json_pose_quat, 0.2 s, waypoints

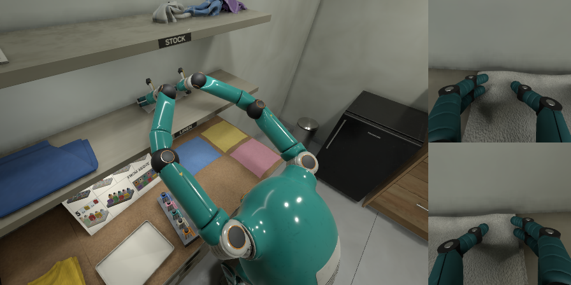R 807 -76 414, 85 3 -53, 4 -100 1, 40, tips 0 -28 146, 12 27 147, -12 32 146. L 798 95 414, 85 3 -53, 4 -100 1, 41, tips 0 28 146, 12 -27 147, -12 -33 146. Base. Camera -28 435 949, 50 -51 -70, -68 -73 5
{"right": {"position": [0.807, -0.076, 0.414], "rotation": [0.004, -0.874, -0.021, -0.486], "gripper": 0.040, "thumb": [0.000, -0.028, 0.146], "index": [0.012, 0.027, 0.147], "middle": [-0.012, 0.032, 0.146]}, "left": {"position": [0.798, 0.095, 0.414], "rotation": [0.008, -0.875, -0.021, -0.484], "gripper": 0.041, "thumb": [0.000, 0.028, 0.146], "index": [0.012, -0.027, 0.147], "middle": [-0.012, -0.033, 0.146]}, "base": [0.000, 0.000, 0.000]}

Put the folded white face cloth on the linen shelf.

{"right": {"position": [0.808, -0.078, 0.419], "rotation": [0.005, -0.874, -0.020, -0.485], "gripper": 0.044, "thumb": [0.000, -0.029, 0.146], "middle": [-0.012, 0.035, 0.147]}, "left": {"position": [0.799, 0.097, 0.417], "rotation": [0.007, -0.876, -0.023, -0.482], "gripper": 0.045, "thumb": [0.000, 0.029, 0.146], "index": [0.012, -0.028, 0.147], "middle": [-0.012, -0.038, 0.147]}}
